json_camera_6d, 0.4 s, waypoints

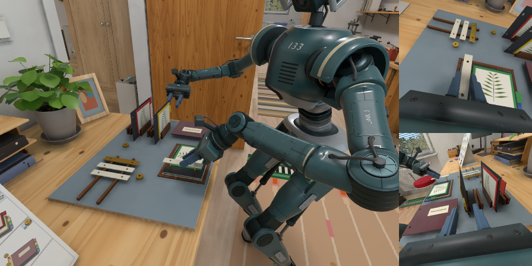R -121 -129 1025, -22 74 -63, -97 -14 17, 34. L -42 84 698, -73 50 46, 22 -47 86, 21. Base. Camera 1255, 3 -88 -48
{"right": {"position": [-0.121, -0.129, 1.025], "rotation": [-0.038, -0.654, -0.755, -0.975, -0.143, 0.172], "gripper": 0.034}, "left": {"position": [-0.042, 0.084, 0.698], "rotation": [-0.643, -0.731, -0.229, 0.224, -0.465, 0.856], "gripper": 0.021}, "base": [0.000, 0.000, 0.000]}

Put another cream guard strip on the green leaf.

{"right": {"position": [-0.127, -0.108, 1.008], "rotation": [-0.041, -0.657, -0.753, -0.975, -0.139, 0.175], "gripper": 0.034}, "left": {"position": [-0.042, 0.093, 0.703], "rotation": [-0.641, -0.734, -0.224, 0.233, -0.464, 0.855], "gripper": 0.000}, "base": [0.000, 0.000, 0.000]}
